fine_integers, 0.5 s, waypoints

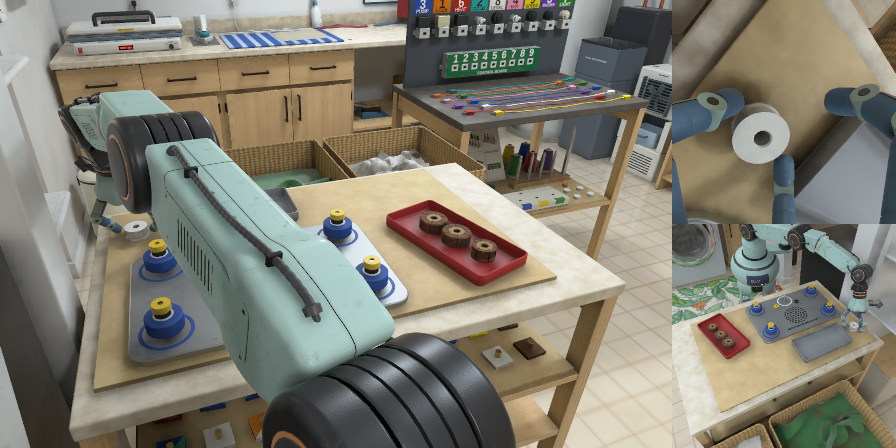R 641 411 38, 35 1 -94, 50 -85 18, 65, tips 0 -40 143, 35 21 143, -35 20 143. Base. Camera -225 36 524, 86 -3 -50, -3 -100 0
64063,41053,3806,28912,8278,5340,6501,0,-4040,14261,3511,2056,14270,-3508,2009,14259,0,0,0

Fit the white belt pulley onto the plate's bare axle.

64076,41057,2909,28912,8280,5353,5810,0,-3840,14061,3011,1756,13570,-3008,1709,13559,-1,-8,0
